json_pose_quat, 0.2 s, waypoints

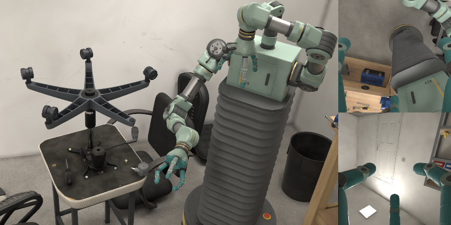R 710 -115 998, 97 12 -23, -3 93 36, 68, tips 0 -42 147, 36 21 147, -36 21 147. L 384 -7 1361, 0 0 -100, 0 -100 0, 142, tips 0 82 147, 71 -41 147, -71 -41 147. Camera 1857 393 2167, -75 -35 -56, -47 88 8
{"right": {"position": [0.710, -0.115, 0.998], "rotation": [0.600, 0.099, 0.779, 0.154], "gripper": 0.068, "thumb": [0.000, -0.042, 0.147], "index": [0.036, 0.021, 0.147], "middle": [-0.036, 0.021, 0.147]}, "left": {"position": [0.384, -0.007, 1.361], "rotation": [0.000, 1.000, 0.001, -0.001], "gripper": 0.142, "thumb": [0.000, 0.082, 0.147], "index": [0.071, -0.041, 0.147], "middle": [-0.071, -0.041, 0.147]}}

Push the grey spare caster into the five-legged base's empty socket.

{"right": {"position": [0.660, -0.162, 0.950], "rotation": [0.501, 0.140, 0.849, 0.097]}, "left": {"position": [0.384, -0.008, 1.361], "rotation": [0.000, 1.000, 0.001, 0.000]}}
